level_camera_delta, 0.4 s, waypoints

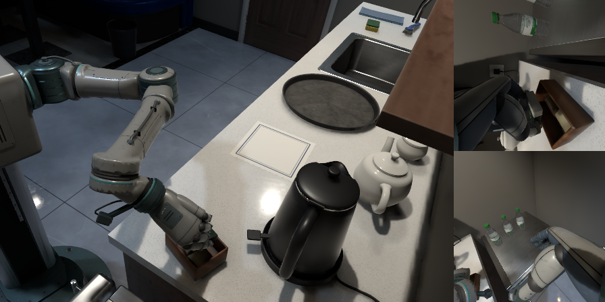R -295 376 309, 64 75 18, 2 21 -98, 93, tips 15 -10 122, 21 103 119, 4 105 123, -13 105 119, -28 101 98. L 12 598 425, 49 76 43, -66 -1 76, 19, tips 15 -18 122, 16 -72 123, 7 -33 70, -8 -29 64, -17 -31 57. Camera 673, 7 65 75, 99 -11 0

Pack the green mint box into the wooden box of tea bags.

R500500500 L500533502501499499485t501487498i501511499m500500500r500500499l501500501
